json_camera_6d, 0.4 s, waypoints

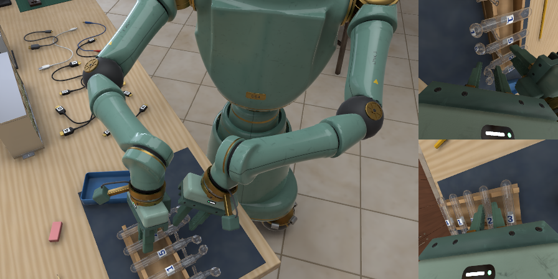R -133 215 731, -11 87 48, -47 -47 75, 17. L -51 175 747, -51 67 55, -86 -34 -38, 28. Camera 1527, 0 -66 -75
{"right": {"position": [-0.133, 0.215, 0.731], "rotation": [-0.874, 0.144, -0.463, -0.473, -0.465, 0.748], "gripper": 0.017}, "left": {"position": [-0.051, 0.175, 0.747], "rotation": [0.072, 0.665, -0.743, -0.860, -0.336, -0.384], "gripper": 0.028}}

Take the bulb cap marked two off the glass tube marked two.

{"right": {"position": [-0.133, 0.215, 0.731], "rotation": [-0.874, 0.144, -0.463, -0.473, -0.464, 0.749], "gripper": 0.000}, "left": {"position": [-0.050, 0.175, 0.747], "rotation": [0.072, 0.665, -0.743, -0.860, -0.336, -0.384], "gripper": 0.000}}
